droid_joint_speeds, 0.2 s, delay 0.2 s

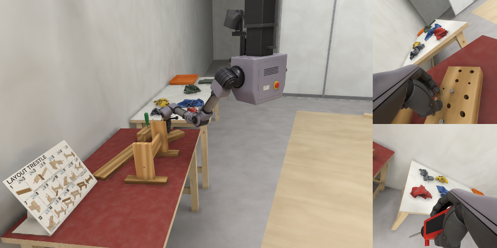R joints 51 19 81 27 -97 -14, 660 -380 332, 0 0 -100, 97 26 0, 31, tips -7 19 121, 22 61 123, 5 70 125, -13 77 122, -32 65 110. L joints 32 5 66 26 -64 -40, 651 260 54, 8 2 -100, -84 54 -5, 16, tips 15 -32 124, 22 -63 126, 5 -62 125, -11 -40 66, -27 -38 60. Torso joints 488. Base. Camera -1007 1215 801, 78 -53 -34, -58 -81 -6

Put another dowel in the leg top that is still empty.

[0.00, 0.00, 0.00, 0.00, 0.00, 0.00, 0.83, 0.000, 0.000, 0.000, 0.000, 0.000, 0.000, 0.000, 0.000, 0.000, 0.000, 0.000, 0.000, 0.000, 0.000, 0.000, 0.00, 0.00, 0.00, 0.00, 0.00, 0.00, 0.91, 0.002, -0.024, -0.001, -0.006, 0.030, 0.000, 0.000, 0.026, -0.003, 0.000, 0.000, 0.000, 0.000, 0.000, 0.000, 0.000, 0.000, 0.000, 0.00]
